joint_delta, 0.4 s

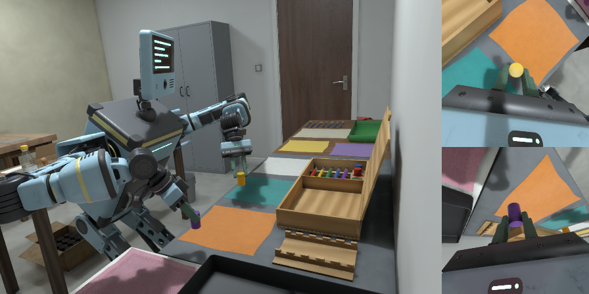R joints 134 76 -90 120 -82 64 -3, 508 -291 110, 36 40 -84, -74 67 0, 27. L joints 144 33 -101 113 -90 54 26, 521 20 121, 30 -45 -84, -84 -54 -1, 27. Torso joints 275. Base. Camera 946 -929 495, -45 86 -25, 89 44 -9

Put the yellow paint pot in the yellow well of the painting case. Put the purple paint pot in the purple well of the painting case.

R523441509475424531682495 L497406497317502524537496 B500500500
